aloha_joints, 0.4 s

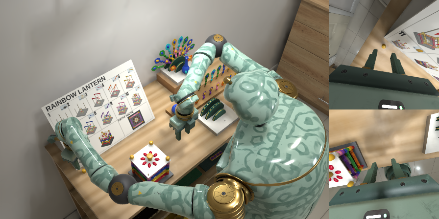R joints 114 20 -95 121 -114 101 -94, 383 -35 131, 0 0 -100, -30 -96 0, 40. L joints 89 20 -58 47 104 -123 -110, 678 253 78, 0 0 -100, 12 -99 0, 38. Torso joints 219. Base. Camera 56 659 1166, 33 -56 -76, -86 -51 0
[1.551, 0.355, -1.005, 0.816, 1.811, -2.152, -1.921, 0.35, 1.991, 0.357, -1.662, 2.115, -1.983, 1.755, -1.640, 0.36, 0.219, 0.000, 0.000, 0.000]

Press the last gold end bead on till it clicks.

[1.514, 0.336, -1.003, 0.768, 1.734, -2.064, -2.000, 0.27, 1.990, 0.357, -1.663, 2.113, -1.983, 1.754, -1.642, 0.36, 0.219, 0.000, 0.000, 0.000]
